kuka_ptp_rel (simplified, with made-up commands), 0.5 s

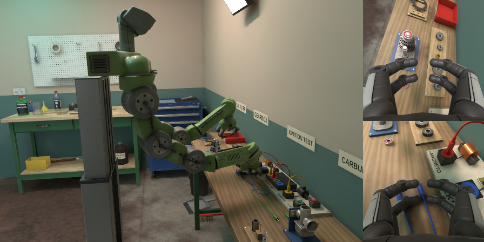R joints -21 18 29 46 66 -78 46, 596 171 18, 17 75 -64, 98 -22 1, 13, tips 18 -15 131, 18 14 131, -18 13 130, -18 -14 131. L joints 9 5 45 74 8 -130 -147, 549 430 155, 13 64 -76, 96 11 25, 21, tips 18 19 131, 18 -19 131, -18 -19 131, -18 19 131. Torso joints 728. Base. Camera 147 -1241 585, 8 98 -20, 100 -8 -3

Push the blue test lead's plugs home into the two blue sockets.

R: PTP_REL {A1 0.07, A2 -0.09, A3 0.06, A4 0.08, A5 0.04, A6 -0.08, A7 0.00}
R: GRIP(0.7)
R: SET_thumb({thumb_x 0.0, thumb_y 6.7, thumb_z 0.0})
R: SET_index({index_x 0.0, index_y -7.3, index_z -0.3})
R: SET_middle({middle_x 0.0, middle_y -7.2, middle_z 0.0})
R: SET_ring({ring_x 0.0, ring_y 7.1, ring_z -0.1})
L: PTP_REL {A1 0.00, A2 -0.09, A3 0.07, A4 0.10, A5 0.04, A6 -0.07, A7 0.01}
L: GRIP(21.4)
